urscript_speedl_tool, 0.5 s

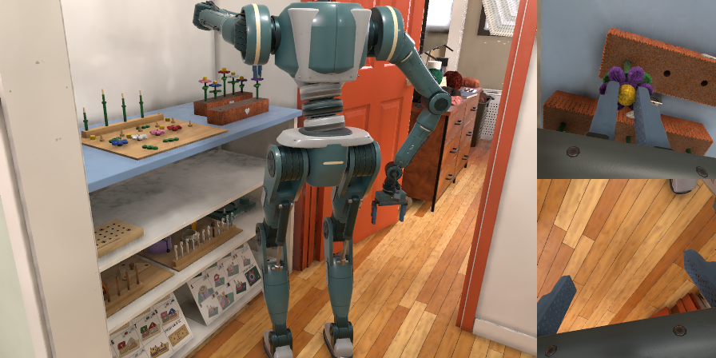R 487 781 1609, 0 100 1, -98 0 -21, 110. L -45 262 1942, 1 100 1, -52 2 -85, 17. Base. Camera 1283, 0 36 93, 100 -1 0

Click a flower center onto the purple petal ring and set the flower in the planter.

speedl(in_tool([0.000, 0.000, 0.000, 0.00, 0.00, 0.00]), a=5) # right
rq_move(0) # right
speedl(in_tool([0.001, 0.001, 0.019, 0.00, 0.00, 0.00]), a=5) # left
rq_move(254) # left
set_base([0.000, 0.000, 0.000])
